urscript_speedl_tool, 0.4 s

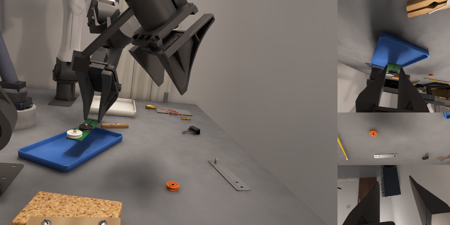R 8 60 434, 59 71 38, -55 1 84, 68. L -147 178 572, -7 76 -65, 100 2 -8, 29. Camera 993, 4 24 97, 99 -14 0

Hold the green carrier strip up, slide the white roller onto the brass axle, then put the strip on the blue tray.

speedl(in_tool([0.000, 0.000, 0.000, 0.00, 0.01, 0.00]), a=5) # right
rq_move(25) # right
speedl(in_tool([-0.013, -0.025, 0.032, -0.01, -0.06, 0.04]), a=5) # left
rq_move(173) # left
